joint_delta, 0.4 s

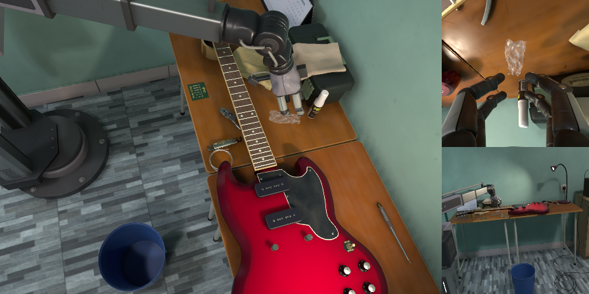R joints 28 167 172 0 -63 -98, 872 -438 787, 40 -21 -89, 36 93 -7, 33, tips 18 -25 147, 18 24 146, -18 24 146, -18 -24 146. Torso joints 676. Camera 502 -832 1479, 18 41 -89, 96 -27 7

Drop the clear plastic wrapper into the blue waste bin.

R500502502500487503500i500500500m500500500r500500500 T497
